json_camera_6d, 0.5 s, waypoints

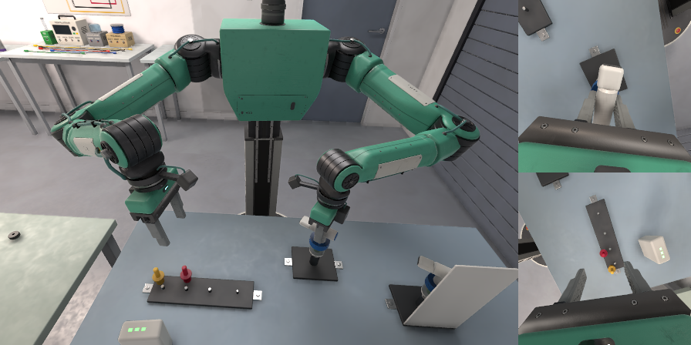R -186 115 546, 12 80 59, -21 60 -78, 66. L 163 158 668, -2 79 62, 57 -50 65, 30. Camera 676, 2 -79 -62
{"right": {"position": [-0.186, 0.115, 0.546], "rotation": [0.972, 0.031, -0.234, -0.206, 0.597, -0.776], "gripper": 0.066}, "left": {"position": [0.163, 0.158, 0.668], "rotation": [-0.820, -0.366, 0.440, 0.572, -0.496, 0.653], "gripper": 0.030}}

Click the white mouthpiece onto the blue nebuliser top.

{"right": {"position": [-0.186, 0.116, 0.545], "rotation": [0.972, 0.031, -0.234, -0.206, 0.598, -0.775], "gripper": 0.066}, "left": {"position": [0.163, 0.177, 0.683], "rotation": [-0.822, -0.366, 0.437, 0.570, -0.500, 0.652], "gripper": 0.022}}
